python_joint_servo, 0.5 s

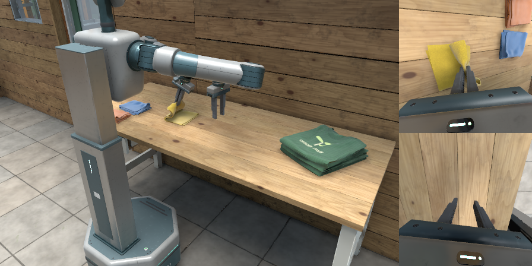R joints 70 75 -86 136 75 -83 -21, 393 -372 941, -1 0 -100, -99 14 1, 50. L joints 81 0 -104 97 84 -99 103, 469 -21 903, -3 39 -92, -6 92 39, 8. Torso joints 784. Base. Camera -887 -1212 1648, 70 53 -47, 59 -81 -3
right.servo_j([1.223, 1.314, -1.510, 2.366, 1.314, -1.447, -0.365])
right.gripper.move(0.050)
left.servo_j([1.410, 0.005, -1.815, 1.691, 1.464, -1.736, 1.790])
left.gripper.move(0.008)
torso.move(0.784)
base.move(0.000, 0.000, 0.000)

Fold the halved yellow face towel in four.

right.servo_j([1.224, 1.313, -1.509, 2.366, 1.315, -1.448, -0.363])
left.servo_j([1.377, -0.276, -1.964, 1.301, 1.535, -1.790, 1.690])
left.gripper.move(0.006)
